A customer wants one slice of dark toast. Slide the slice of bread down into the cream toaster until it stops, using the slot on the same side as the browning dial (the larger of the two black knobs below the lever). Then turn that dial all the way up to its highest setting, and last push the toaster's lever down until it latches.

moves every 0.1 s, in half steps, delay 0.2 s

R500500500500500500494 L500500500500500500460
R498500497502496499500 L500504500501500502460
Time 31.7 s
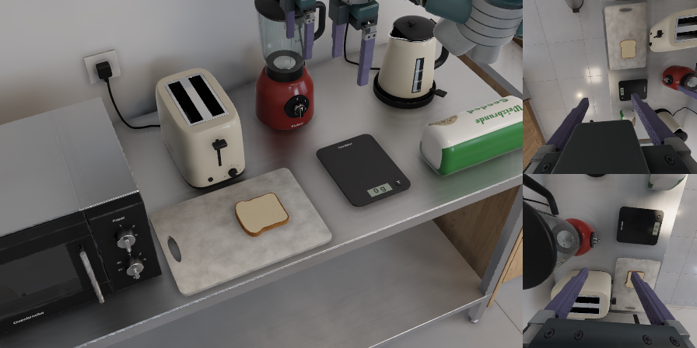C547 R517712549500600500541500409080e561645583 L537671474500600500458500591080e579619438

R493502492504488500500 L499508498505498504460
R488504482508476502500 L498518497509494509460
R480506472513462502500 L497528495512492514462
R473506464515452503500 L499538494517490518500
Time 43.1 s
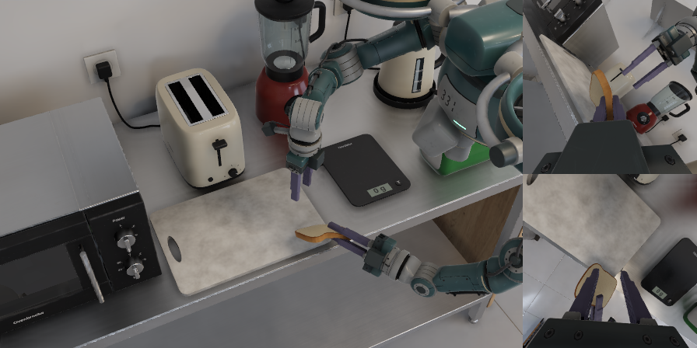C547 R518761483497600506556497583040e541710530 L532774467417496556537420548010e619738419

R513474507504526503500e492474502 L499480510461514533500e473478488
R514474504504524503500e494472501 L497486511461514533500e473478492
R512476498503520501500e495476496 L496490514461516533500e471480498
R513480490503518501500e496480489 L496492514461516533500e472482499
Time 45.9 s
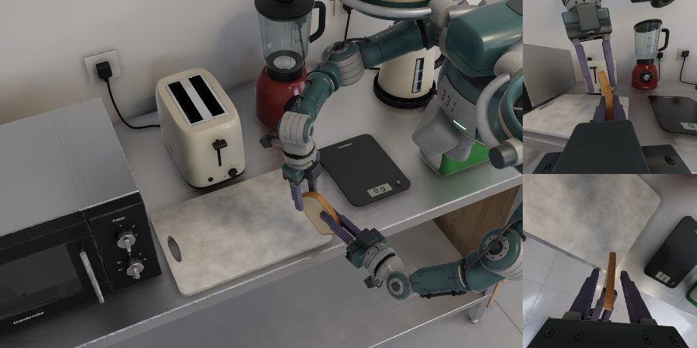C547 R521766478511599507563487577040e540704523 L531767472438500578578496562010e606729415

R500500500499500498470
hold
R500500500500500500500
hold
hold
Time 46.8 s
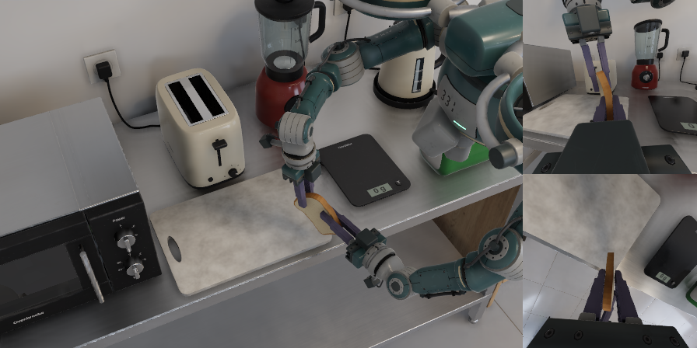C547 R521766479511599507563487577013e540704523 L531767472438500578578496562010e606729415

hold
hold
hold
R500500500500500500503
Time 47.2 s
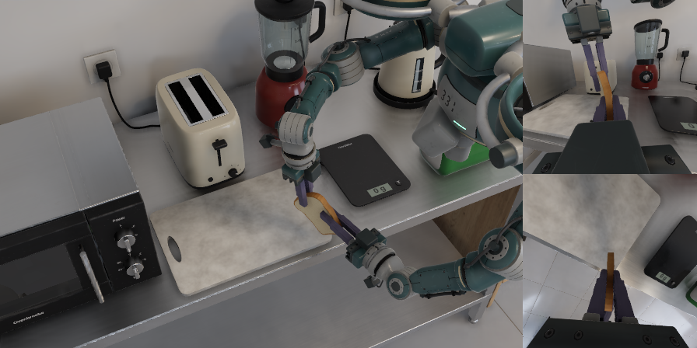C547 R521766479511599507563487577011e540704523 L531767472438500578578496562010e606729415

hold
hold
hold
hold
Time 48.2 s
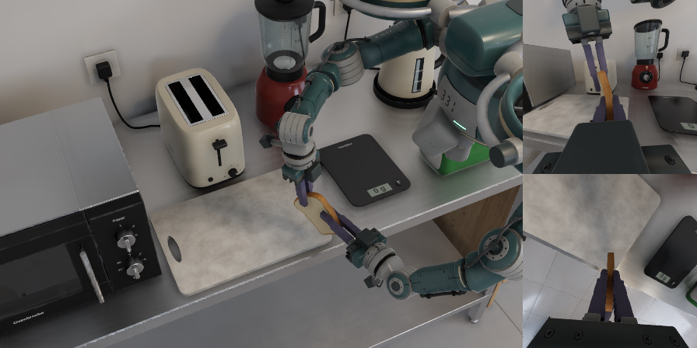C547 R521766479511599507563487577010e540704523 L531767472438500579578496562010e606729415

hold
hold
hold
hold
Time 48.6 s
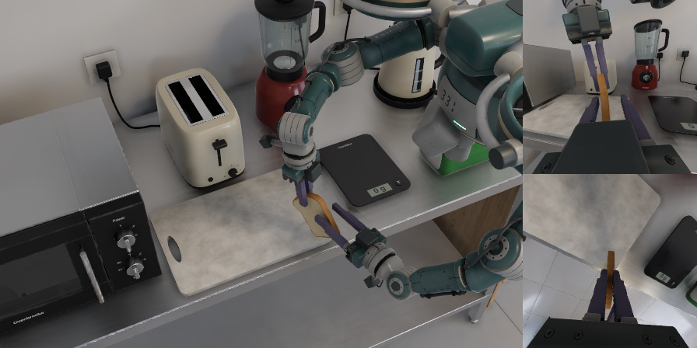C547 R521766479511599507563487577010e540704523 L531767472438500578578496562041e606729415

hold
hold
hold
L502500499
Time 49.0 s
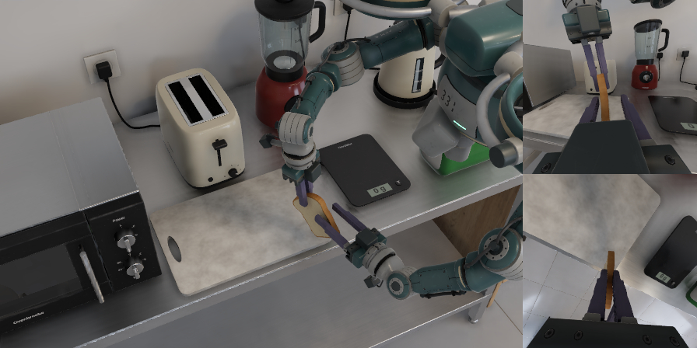C547 R521766479511599507563487577010e540704523 L531767472438500578578496562041e606729415

R498498501 L507500492
R497496504 L514500481
R493488513 L527500467
R487476526501500502500 L538500454
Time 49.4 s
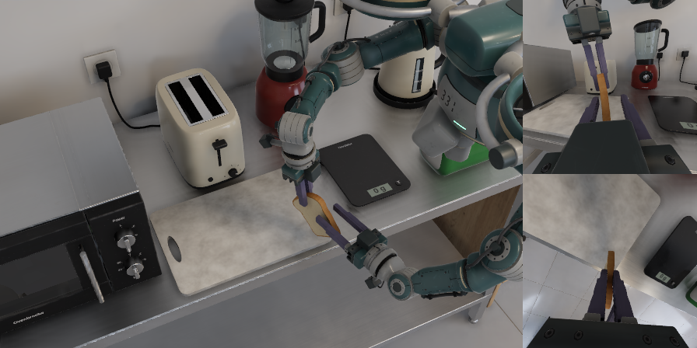C547 R520765479511599507563487577010e540704523 L532767471438500578578496562041e607728414

R477464538503502505500 L546500442
R465452544508506510500 L548500439
R454442549513508516500 L547500440
R445440549517510523500 L544500443500500500500
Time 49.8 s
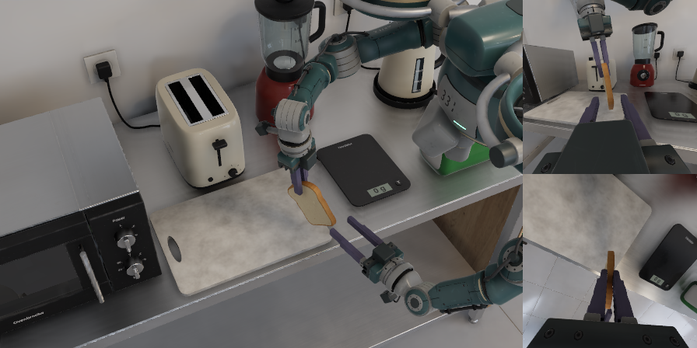C547 R517760485509599508564488576010e539702527 L540767461438500578578497562041e613727408

R440438549520512528500 L538498454
R442438548521514530500e495456503 L527498467
R441436546523514529500e498448497 L514500481e503492494
R439436547523514529500e502452495
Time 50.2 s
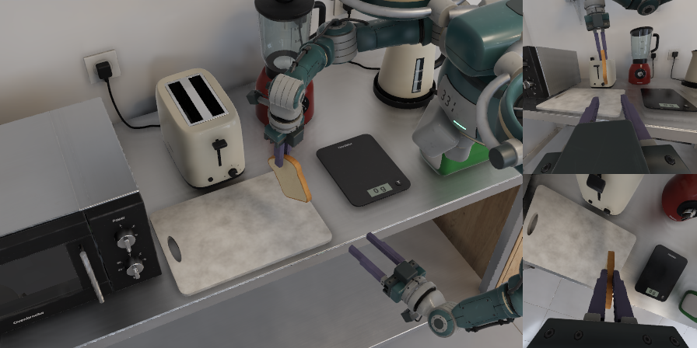C547 R506747494494598520571491569010e537695530 L548767451438500578578496562041e620724402

R439436547521514530500
R440436549521514530500
R441438551520514528500
R443442554519512526500e503488496
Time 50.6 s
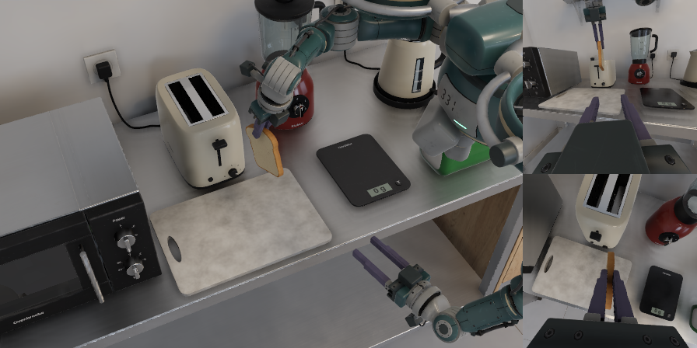C547 R493734504477591536580497560010e537686530 L549767449438500578578496562041e620723401

R446456564518510524500e499498510
R447472578515510519500
R447486589511508517500
R449494597510506515500
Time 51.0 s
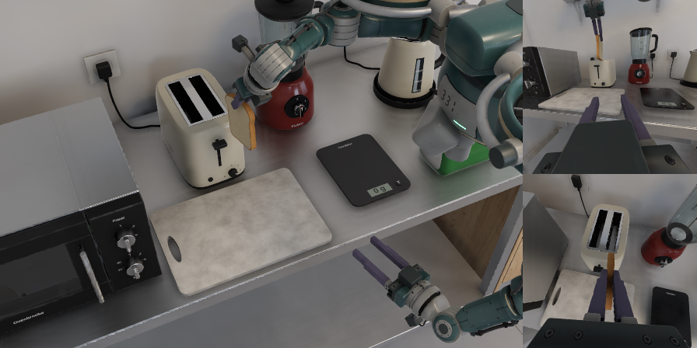C547 R482724517465580549584504553010e537683529 L549767449438500578578496562041e620723401

R451498601510506515500
R452500595510506513500
R454500590508504510500
R460500577506502506500
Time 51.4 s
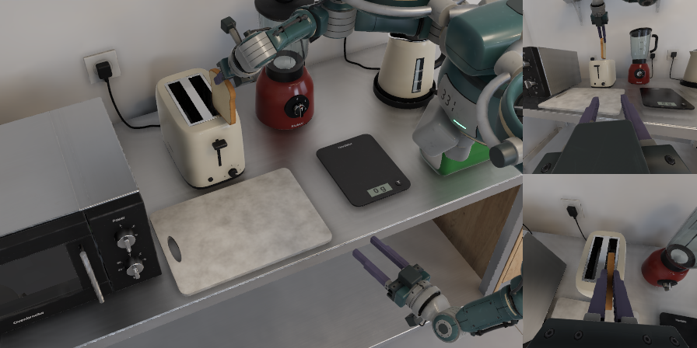C547 R471722536461572557587509549010e536684538 L549767449438500578578496562041e620723401

R471498559
R482498537
R488500520499500503500
hold
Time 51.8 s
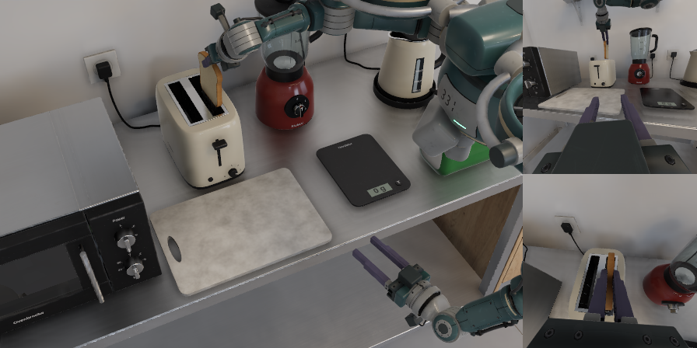C547 R464722551459569559587510548010e537685542 L549767449438500578578496562041e620723401

hold
hold
hold
hold
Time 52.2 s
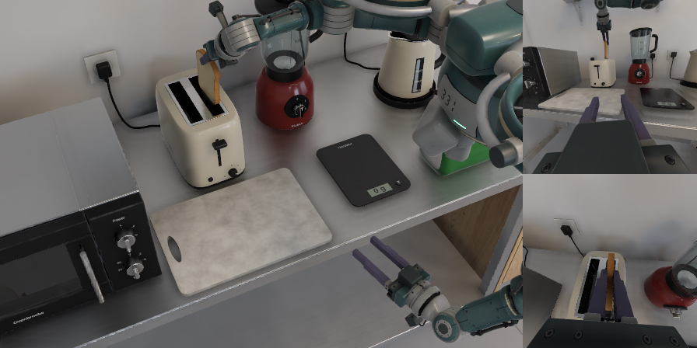C547 R463723553458569559587511548010e537685543 L549767449438500578578496562041e620723401

hold
hold
hold
hold
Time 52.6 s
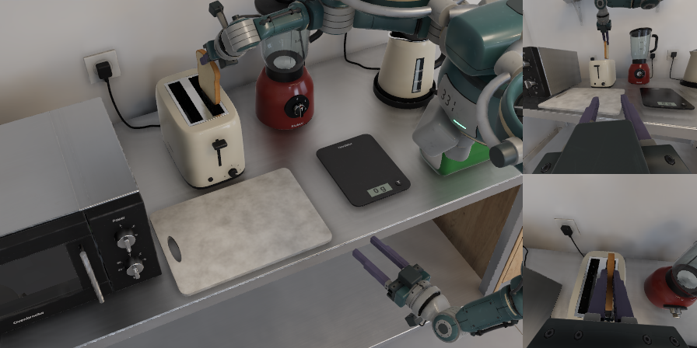C547 R463723553458569559587511548010e537685543 L549767449438500578578496562041e620723401

hold
hold
hold
R500504500496502500500
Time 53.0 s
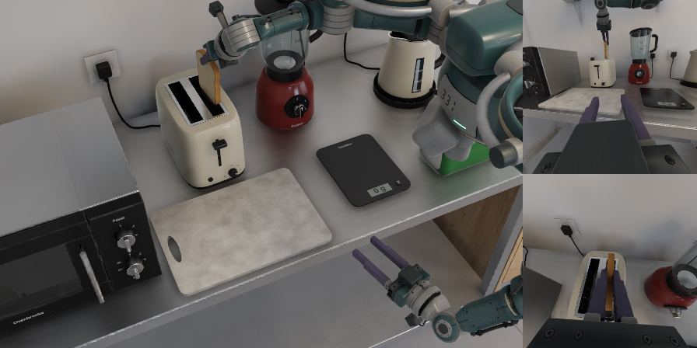C547 R463723553458569559587511548010e537685543 L549767449438500578578496562041e620723401

R497510499489502501500
R497526499487502501500
R497540499489502501500
R497550499
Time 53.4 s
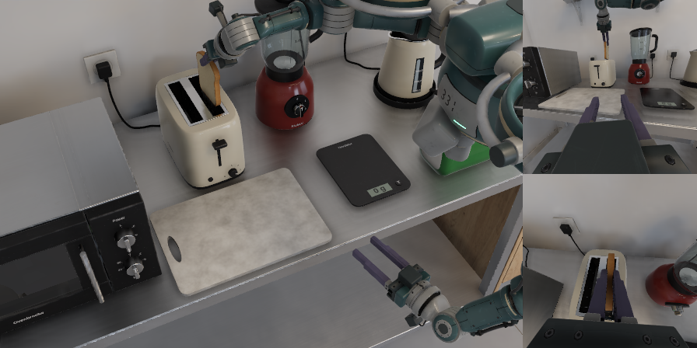C547 R463724552459572556587514547010e537685544 L549767449438500578578496562041e620723401

R496554497
R496554497
R497552499
R497544499
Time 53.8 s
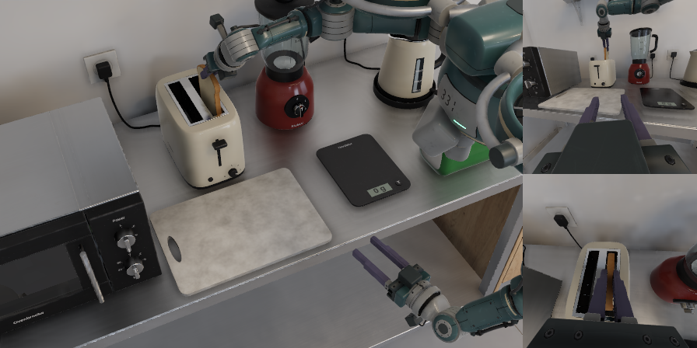C547 R462734552459573554588516545010e537689544 L549767449438500578578496562041e620723401

R499534498
R499522498
R500514500
hold
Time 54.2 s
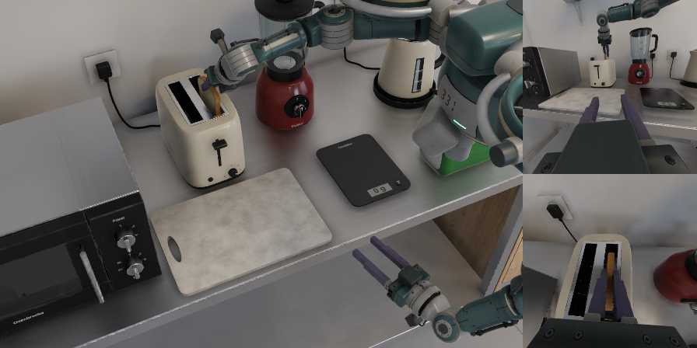C547 R462743552459573554588515545010e537694543 L549767449438500578578496562041e620723401

hold
hold
R500500500499500498540
R500500500499500498540
R499500498500500500540
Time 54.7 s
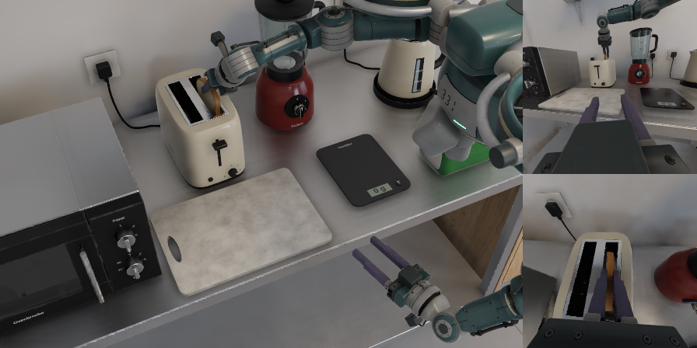C547 R462744552459573554588516546010e537695542 L549767449438500578578496562041e620723401

R500500500500500500540
R500500500500500500537
hold
hold
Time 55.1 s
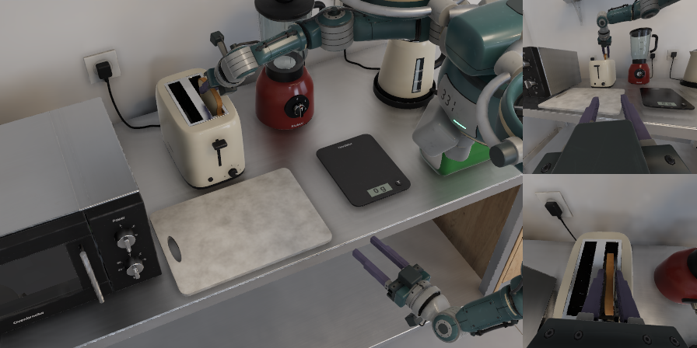C547 R462744552459574554588515545025e537695542 L549767449438500578578496562041e620723401

hold
hold
hold
R503496496
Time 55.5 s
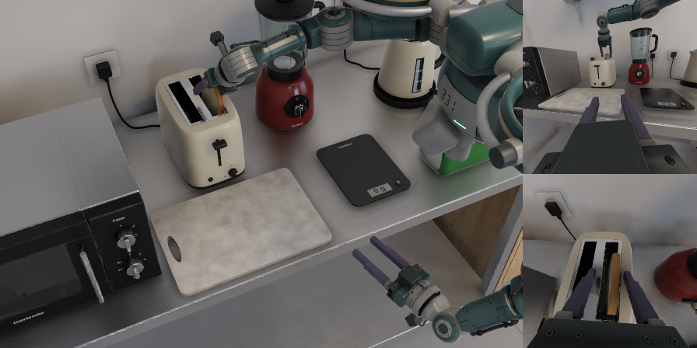C547 R462744552459574554588515545053e537695542 L549767449438500578578496562041e620723401

R506490490
R511482478
R518474463
R524474445499500503500
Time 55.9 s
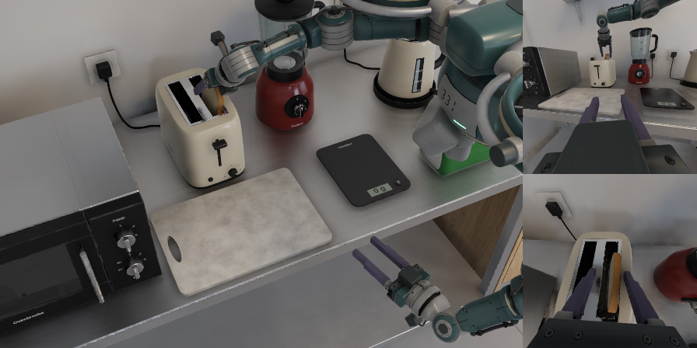C547 R462743551459574554588515545053e537694542 L549767449438500578578496562041e620723401

R529484433
R535500423498502505500
R537514415498502508500
R539526410496502509500
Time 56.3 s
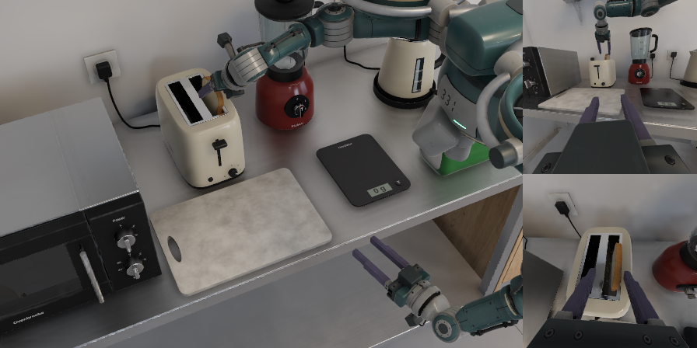C547 R467738541458573554587517546053e537693542 L549767449438500578578496562041e620723401

R539530405496502509500
R537532413496502509480e505512451
R534540422498500508500e509520449
R526552440497500506500e510528456
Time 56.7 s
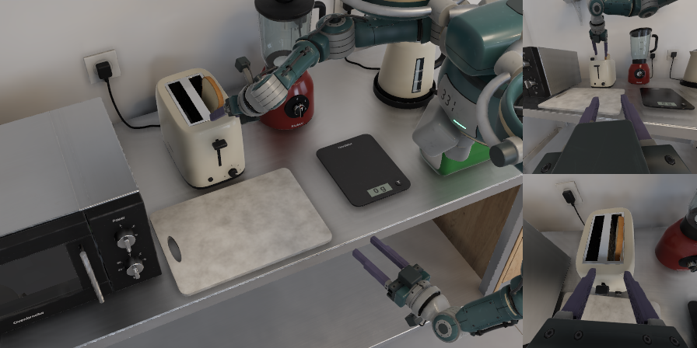C547 R475743522454571553587523544053e537696534 L549767449438500578578496562041e620723401

R518570463497500504500e513536465
R509580491
R503582510
R499578523
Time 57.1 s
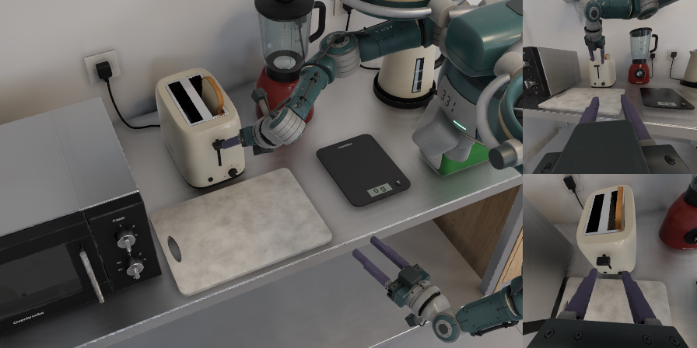C547 R480753510451570552586528543043e539701525 L549767449438500578578496562041e620723401

R498568529
R499554528
R500536521
R500518512
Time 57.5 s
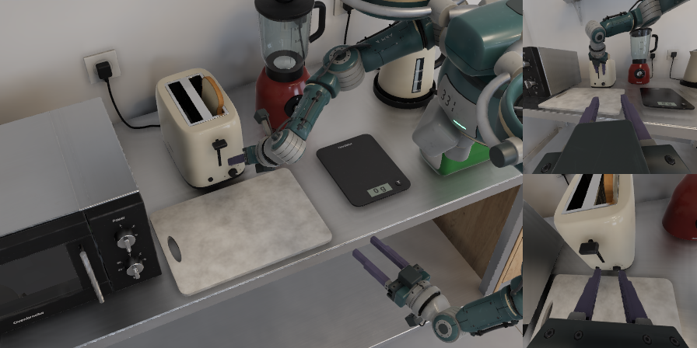C547 R481769513451570552586528543033e541709525 L549767449438500578578496562041e620723401

R498508505
hold
hold
hold
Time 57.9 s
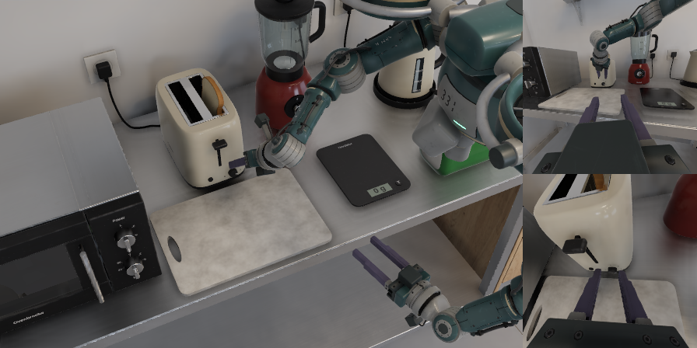C547 R480774517451570552585529543033e542711526 L549767449438500578578496562041e620723401

R500504500e498504501 L500504500e502506499
R500516500e498516501 L500518500e502518499
R500532500e500532500 L500532500e500532500
R500538500e500538500 L500536500e500538500
R500530500e500532500 L500530500e501530497
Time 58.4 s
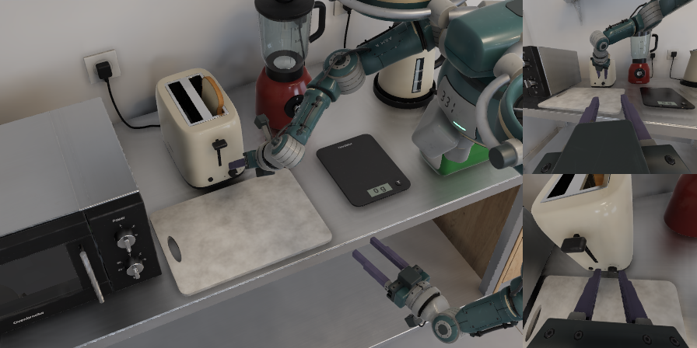C547 R480776517451570551586529543033e542713526 L549769449438500578578496562041e620724401

R500514500 L500516500
hold
hold
hold
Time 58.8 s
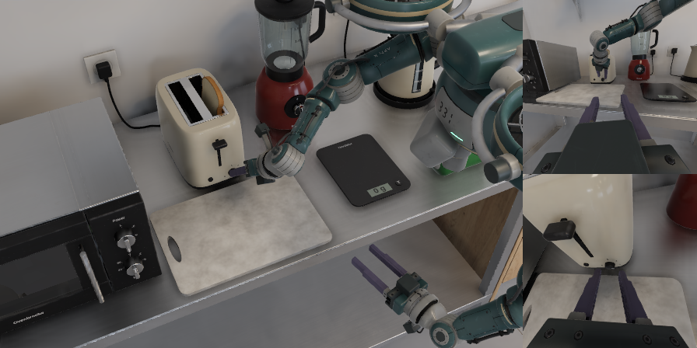C547 R480782517451570552586528543033e542719526 L549774449438500578578496562041e620730401

hold
R496508505
R490516510501502502500
R484524516
R482526517498502501500
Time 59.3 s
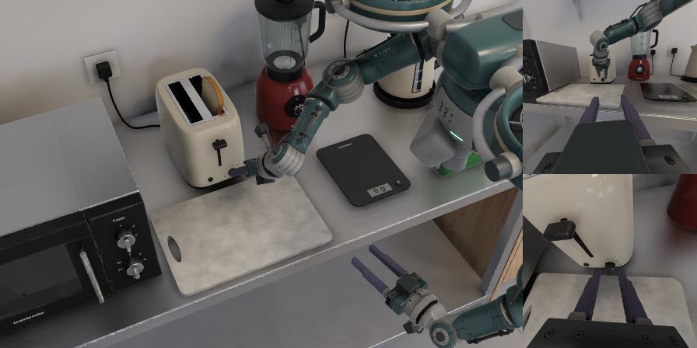C547 R480782517451570551585529543033e542719526 L549774449438500578578496562041e620730401

R485522515498500501500
R490514510498500501488
R494508506
hold
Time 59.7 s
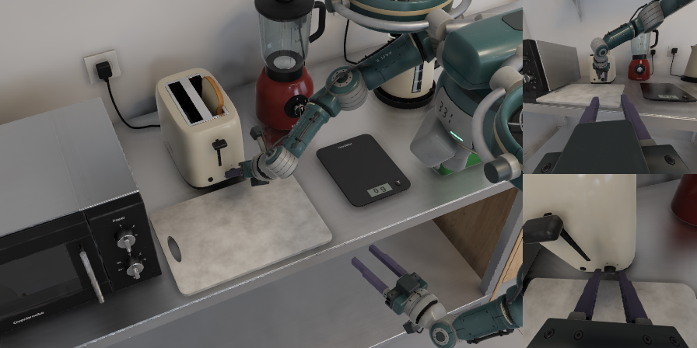C547 R477787520451570552586529542033e544721523 L549774449438500578578496562041e620730401

hold
hold
hold
R500500500501500502500
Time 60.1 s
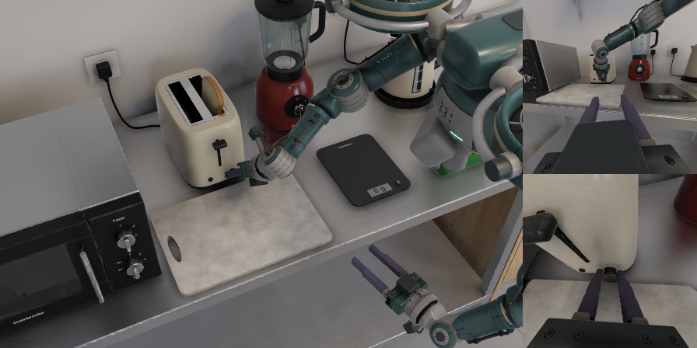C547 R476788521450570552586530542023e544722522 L549774449438500578578496562041e620730401

R500500500496500509496
R500500500492500518500
R498500501485500531500
R497500499479500541500
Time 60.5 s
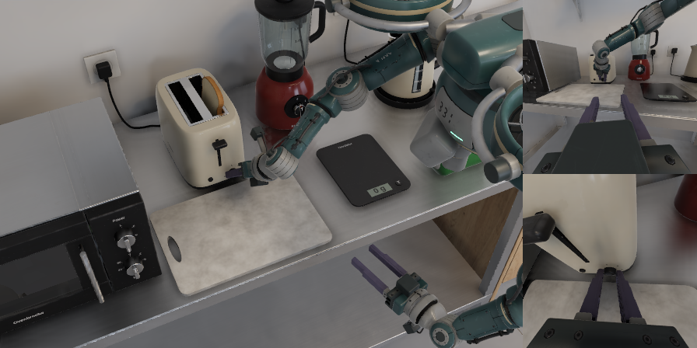C547 R476788521447569550584534541023e544722524 L549774449438500578578496562041e620730401

R497500499477500545500
R497500499477500545500
R497500499477500545500
R497500499477500545500 L500500500
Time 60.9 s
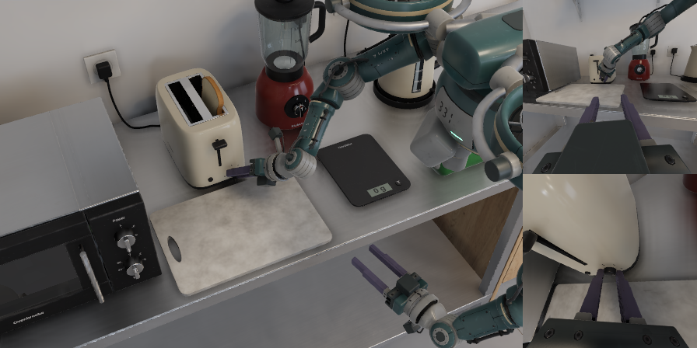C547 R476788521429557541570562535023e543724536 L549775449438500578578496562041e620730401

R498500501477500545500
R498498501479500544500
R498498501482500537500e515522490
R498498501487500526510
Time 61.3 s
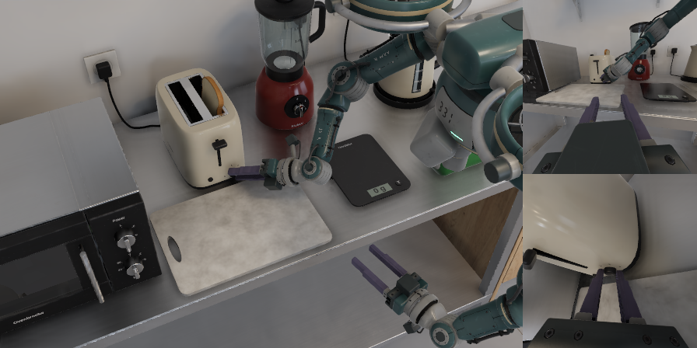C547 R476787520413537533546586523023e546730540 L549775449438500578578496562041e620730401

R498498501492500514506
R498498501499502503500
R498498501506502490500
R498498501511500475500
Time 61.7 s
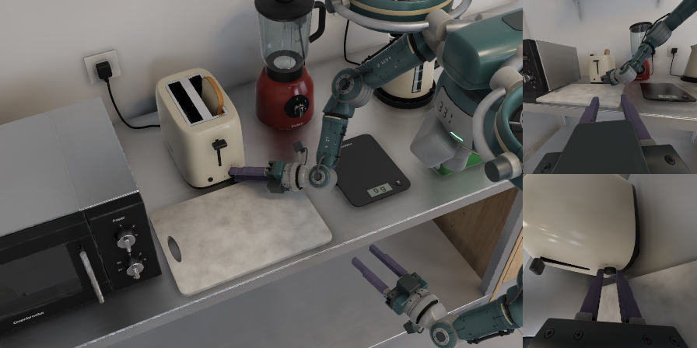C547 R476787520408525530531594515023e549733538 L550775449438500578578496562041e620730401

R500502500519500460500
R501502502526500449500
R502502499528500443500
R500502500529500441500
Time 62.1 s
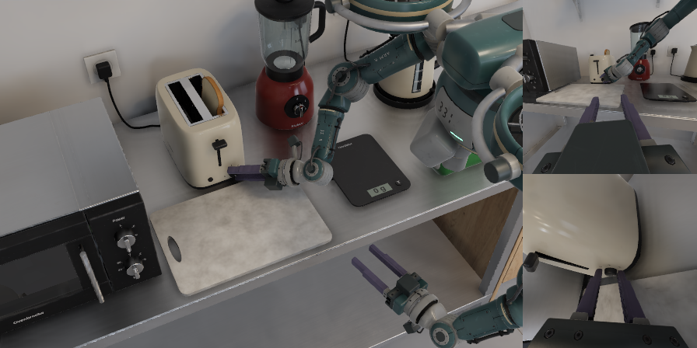C547 R476787521415540534549584524029e547730540 L549775449438500578578496562041e620730401

R502502499529500441500
R503502501528500443500
R503502501522500453500
R502502499516500466491
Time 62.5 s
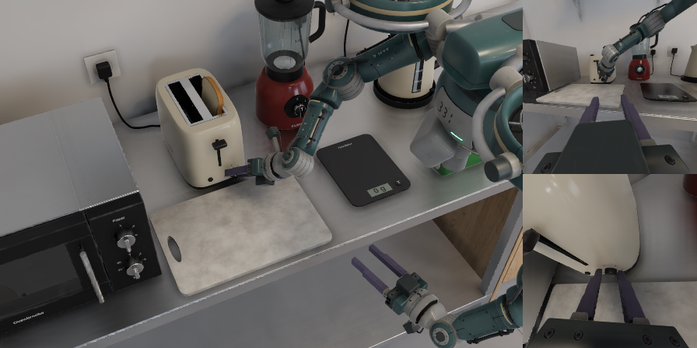C547 R476787521436563545577551538029e543724535 L549775449438500578578496562041e620730401

R502500499508500482500
hold
R499500503502500499500
R499500503501500502500
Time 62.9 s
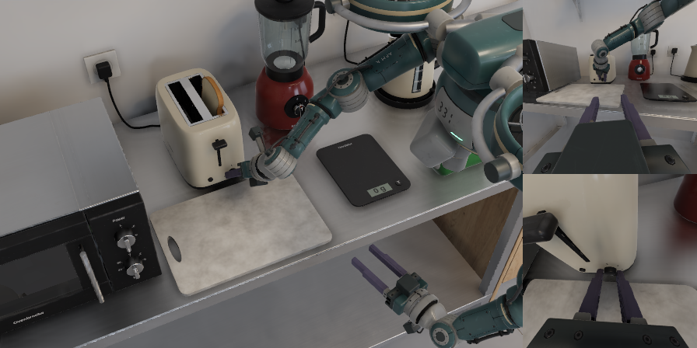C547 R476788521451570552586530542023e544722522 L549775449438500578578496562041e620730401

R498500501496500509500
R498500501490500519500
R497500502486500533500
R497500502480500543500
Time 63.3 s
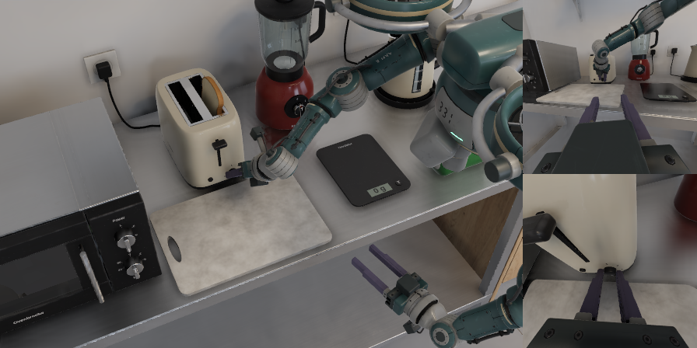C547 R476788521448569550585534541023e544722524 L549775449438500578578496562041e620730401

R498502501476498548500e499510556
R497502502475498546500
R497500502475500546500
R497500502475500546500
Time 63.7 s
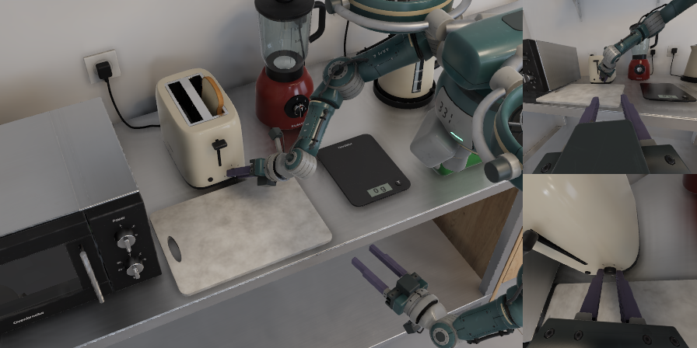C547 R476787520429557541570562535023e543724535 L549775449438500578578496562041e620730401

R497500502477500545500
R497500502479500544500
R497500502482502537500
R497500502485502527500
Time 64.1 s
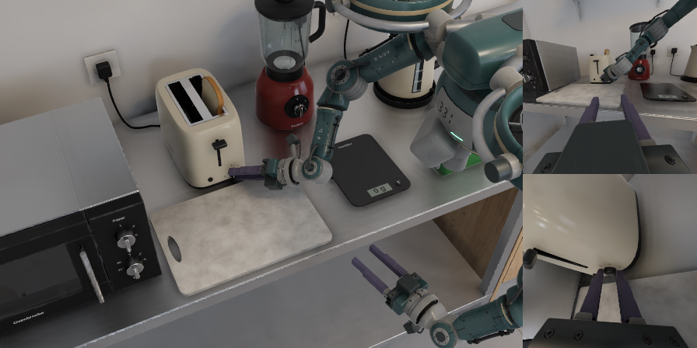C547 R476787520413537533546586523023e546729540 L550775449438500578578496562041e620730401

R498500501492500514500
hold
hold
R498498501500500500506
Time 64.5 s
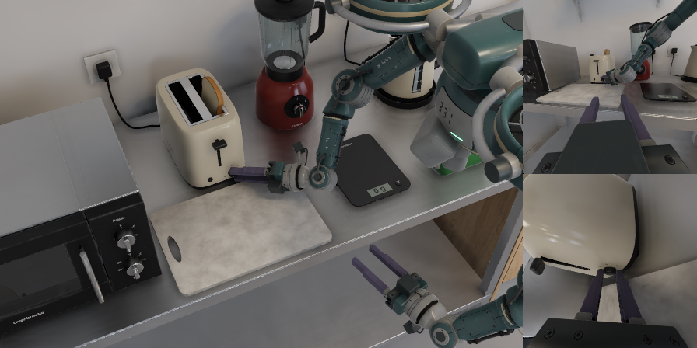C547 R476787520408525531531594516023e549734538 L549775449438500578578496562041e620730401

R498498501501500497500
R498498501505500488500
R498498501511500475500
R497500502520500462500
R500502500525500450500
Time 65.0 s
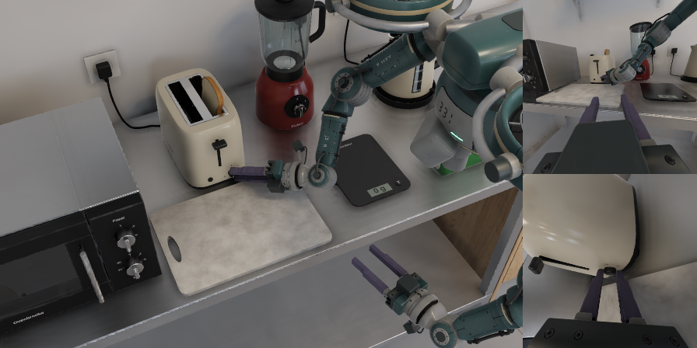C547 R476787520410529531536592518026e548733539 L550775449438500578578496562041e620730401

R502502499528500443500
R502502499528500443500
R502502499529500441500
R501502502528500443500
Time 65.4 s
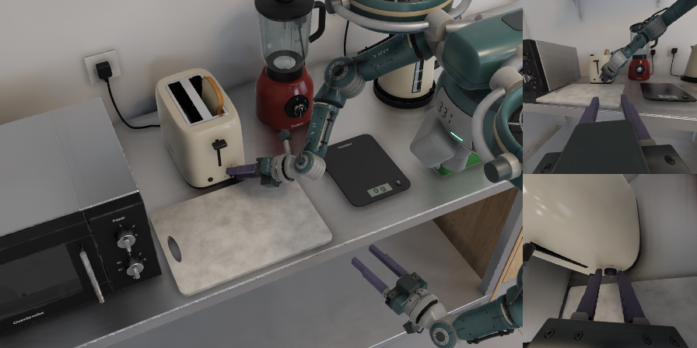C547 R476787521424553539565569532029e544727539 L549775449438500578578496562041e620730401

R502502499522500453500
R502502499517500465492
R502500499510500481500
hold
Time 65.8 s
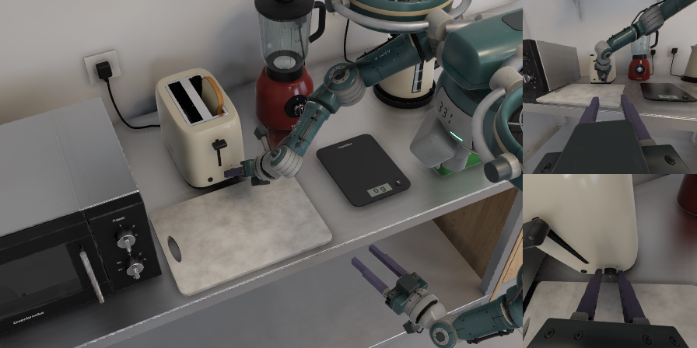C547 R476788521447568550584535541029e543722528 L549775449438500578578496562041e620730401

hold
R499500503500500500500
hold
hold
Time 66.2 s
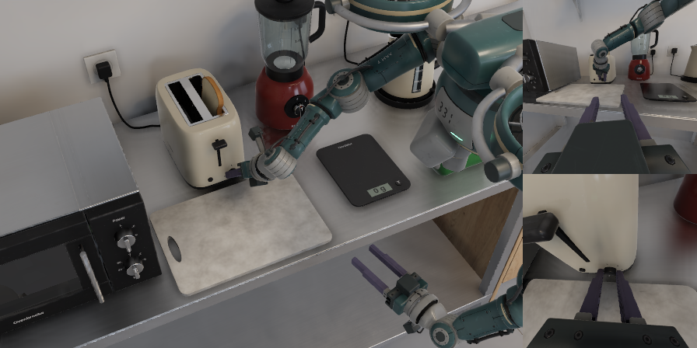C547 R476788521450570552586530542023e544722522 L549775449438500578578496562041e620730401

R498500501496500509497
R498500501491500521500
R498500501484500534500
R498500501479500541500e494504558
R498502501477500545500
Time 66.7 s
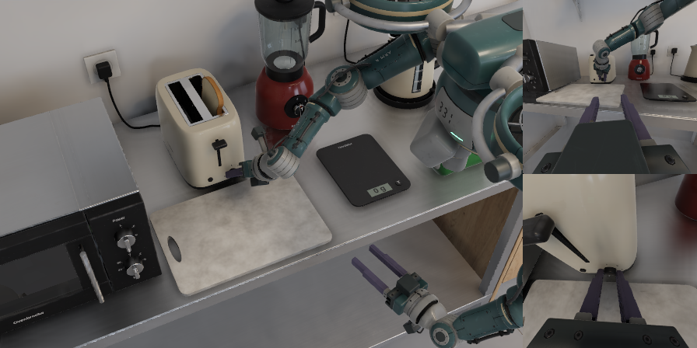C547 R476788521446568550584536541023e543722527 L549775449438500578578496562041e620730401

R497502499475500546500
R496502500475500546500
R496502500476500548500
R496500500478500547500
